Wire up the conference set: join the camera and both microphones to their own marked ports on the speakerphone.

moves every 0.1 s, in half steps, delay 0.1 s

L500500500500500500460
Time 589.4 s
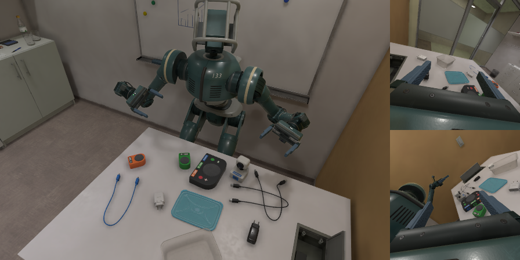C540 R458660480583508445447543427110e427705564 L583665422428507431431487571110e622701524

L507512502504502493460
L518532505510508485460
L535560508520512472460
L549582511528518460460
L559596515532520453460
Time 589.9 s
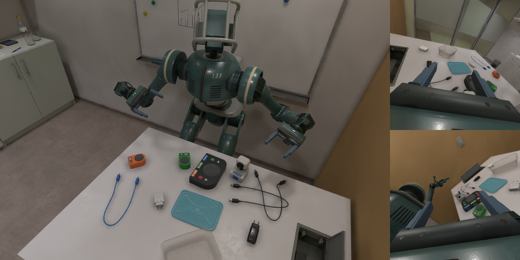C540 R458660480583508445447543427110e427705564 L588673423426525438434490574078e626697524

L563598517531520451463
L563596517528518451500
L565596515526518450500e530468477
L566596517527518447500e520480472
L568592515525516448500e515488469
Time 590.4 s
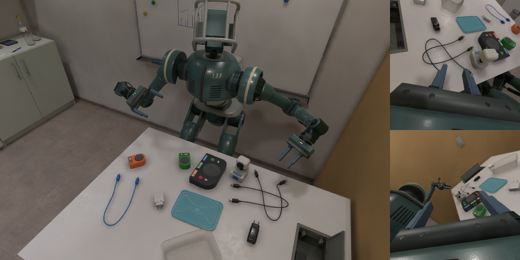C540 R458660480583508445447543427110e427705564 L605699427438569462445496583036e638684520

L561578514522514454500e516484476
L545558509516510465500e510490482
L527536508509506478500e503498489
L511514503
L503502500500500497500
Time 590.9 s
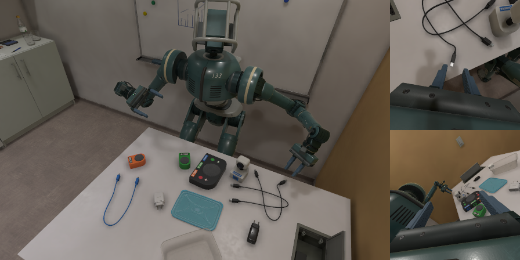C540 R458661480583508445447543427110e427705564 L617715430461590479453500588036e641682515

hold
hold
L499502499500500500487
L496518493500502500500
L492536486500504500500
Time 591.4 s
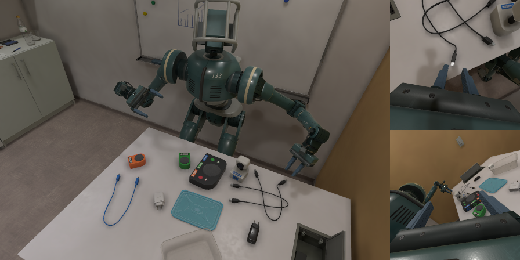C540 R458660480583508445447543426110e427705564 L617715430461590479453500588027e641682515

L492544486500506500500
L495540489
L497524494500502500500
hold
L500500500
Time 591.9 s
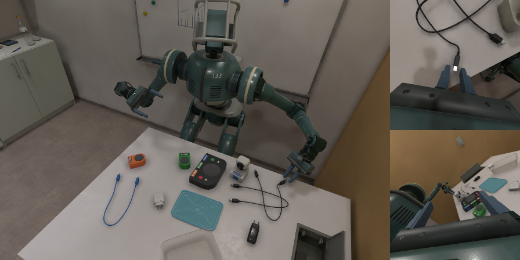C540 R458660480583508445447543427110e427705564 L615724427461590481456500590023e640683512

hold
L500502500
L500506500
L500510500
L500510500
L500510500
L500512500
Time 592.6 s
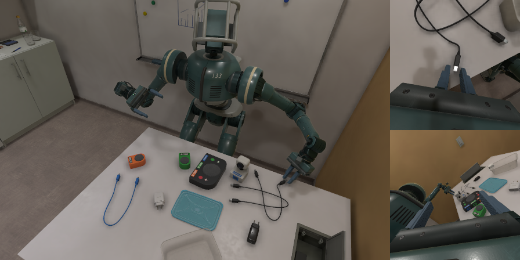C540 R458660480583508445447543427110e427705564 L615725427461590481456500590023e640684512

L500512500
L500510500
L500510500
L500500500
hold
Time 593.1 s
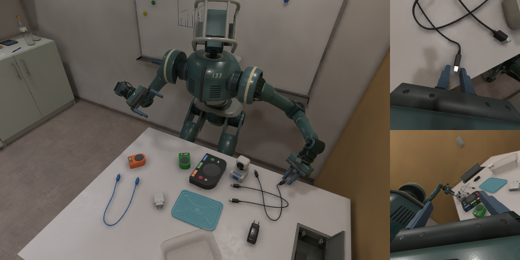C540 R458660480583508445447543426110e427705564 L616727427461590480456500590023e640684513

hold
hold
hold
hold
L500500500500500500477
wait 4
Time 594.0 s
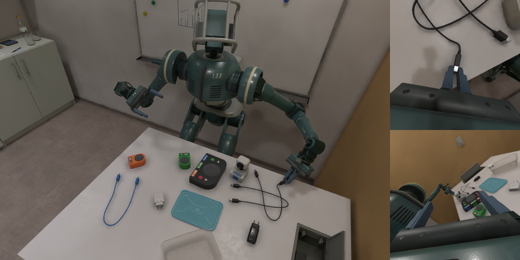C540 R458660480583508445447543426110e427705564 L616727427461590480456500590008e640684513

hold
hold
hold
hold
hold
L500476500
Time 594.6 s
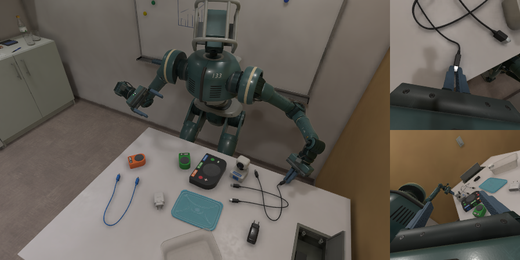C540 R458660480583508445447543427110e427705564 L616727427461590481456500590006e640684513

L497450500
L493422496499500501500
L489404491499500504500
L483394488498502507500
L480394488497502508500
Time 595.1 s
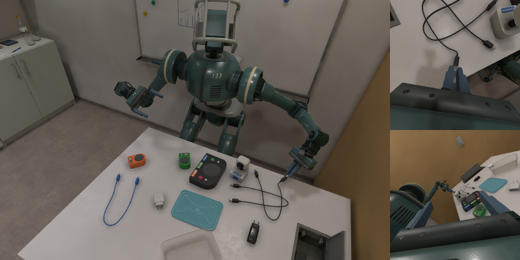C540 R458660480583508445447543426110e427705564 L614712426460589480455500589008e642681510

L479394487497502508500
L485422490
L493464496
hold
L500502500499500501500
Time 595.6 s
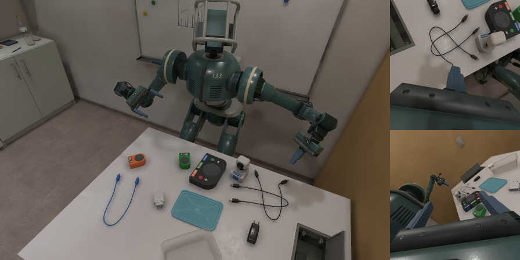C540 R458660480583508445447543427110e427705564 L610691424455587479457500590000e645677502

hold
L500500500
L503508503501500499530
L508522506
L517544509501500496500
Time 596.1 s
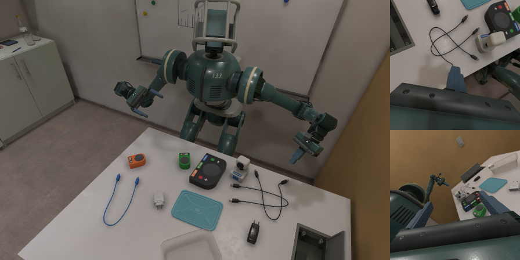C540 R458660480583508445447543427110e427705564 L610691424455587478457500590000e645677503

L527566513501502496500
L531580518503502494500
L531584518503502494500
L529576516503500494500
L522558515501500496500
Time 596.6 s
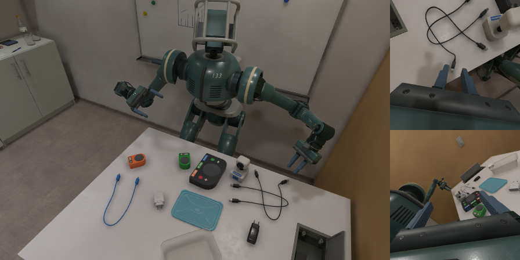C540 R458660480583508445447543427110e427705564 L617708427458589481458500591030e642681510

L514534509
L506516503
hold
hold
hold
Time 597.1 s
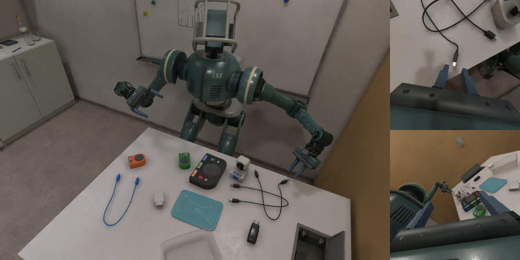C540 R458660480583508445447543427110e427705564 L620717429460590481458500591030e641682513

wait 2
L493516496500504500494
L486534491
L486544491501504499500
L493542496
L499534499
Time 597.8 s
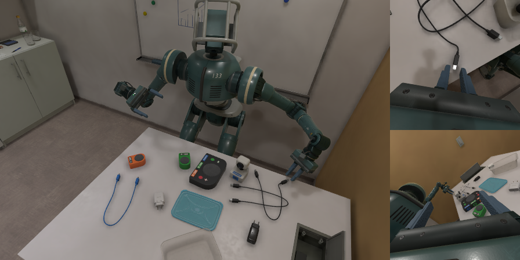C540 R458660480583508445447543427110e427705564 L618722428460590483460500592024e640683512

L500524500
hold
hold
hold
L500502500500500500476
L500500500
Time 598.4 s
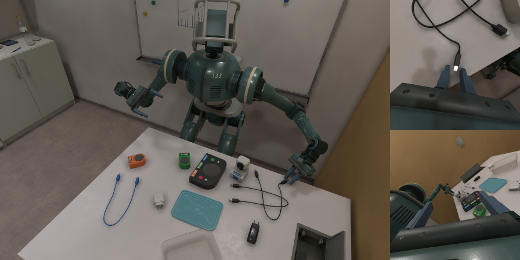C540 R458660480583508445447543426110e427705564 L618727428460590483460500592024e640684512

hold
L499498501
hold
hold
hold
L500478500
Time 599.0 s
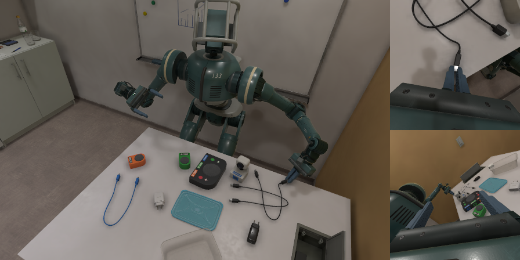C540 R458660480583508445447543427110e427705564 L618727428460590483460500592006e640684512

L499450499
L493422496499500501500
L487404493497500506500
L483392488498500507500
L479392487497500508500
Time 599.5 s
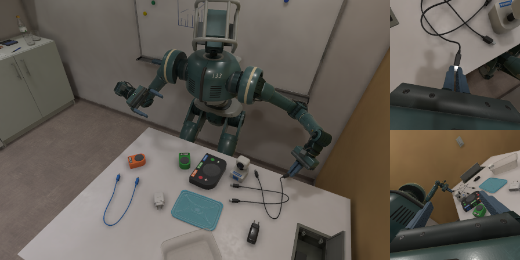C540 R458660480583508445447543426110e427705564 L616712427459589482460500592006e642681510

L478394485497500508500
L478394485497500508500
L478394485498500507500
L476392487496500507500
L478394485496500507500
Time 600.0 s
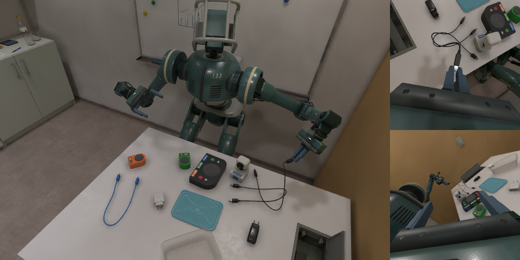C540 R458660480583508445447543427110e427705564 L611684423453586479460500592006e645675499

L479396487497500508500
L478394485497500508500
L478392485497500508500
L478392485497500508500e504440446
L478394485496498507500e500438448
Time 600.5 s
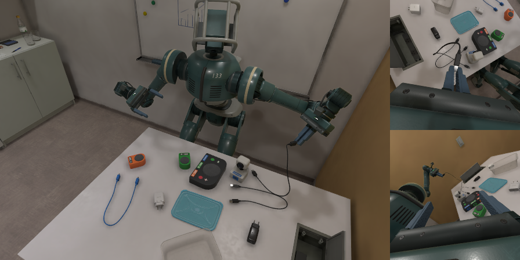C540 R458660480583508445447543427110e427705564 L605656420447582477460500592006e647665484

L478394485496498507500e497434450
L478392485496500507500
L476392487497500508500
L478392485497500508500
L478394485496500507500
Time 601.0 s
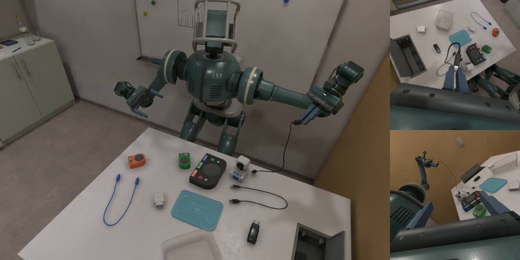C540 R458660480583508445447543427110e427706564 L599627416442577474460500591006e646647471

L478392485496500507500
L478394485496498507500
L479398487497498508500
L482416490
L487440493497500506500
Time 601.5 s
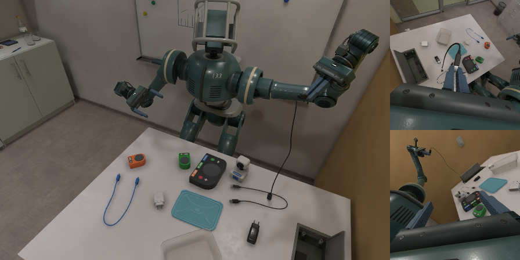C540 R458660480583508445447543426110e427706564 L593600413437572472459500591006e639627461

L493470496497500503500
L499490499
hold
hold
hold
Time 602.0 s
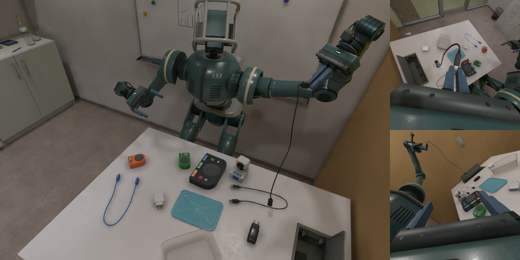C540 R458660480583508445447543427110e427706564 L591591412436571471459500591006e636620459

hold
hold
hold
hold
hold
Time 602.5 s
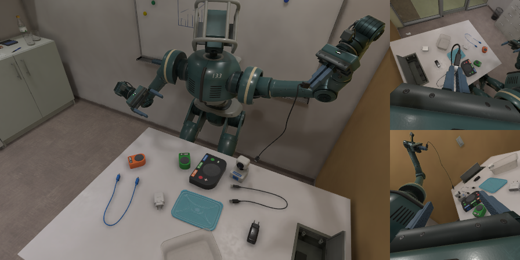C540 R458660480583508445447543427110e427706564 L591591412436571471459500591006e636620459

hold
hold
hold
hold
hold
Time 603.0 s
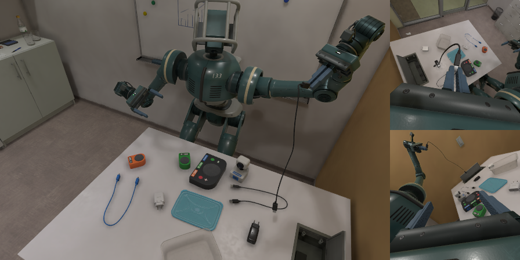C540 R458660480583508445447543427110e427706564 L591591412436571471459500591006e636620459

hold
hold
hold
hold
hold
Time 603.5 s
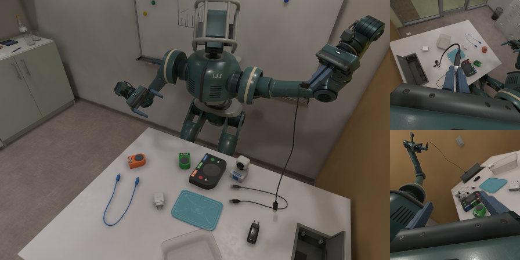C540 R458660480583508445447543427110e427706564 L591591412436571471459500591006e636620459

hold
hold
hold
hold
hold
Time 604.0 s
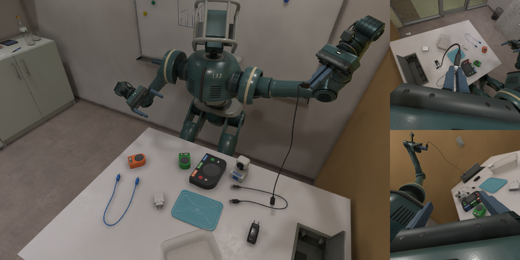C540 R458660480583508445447543427110e427706564 L591591412436571471459500591006e636620459

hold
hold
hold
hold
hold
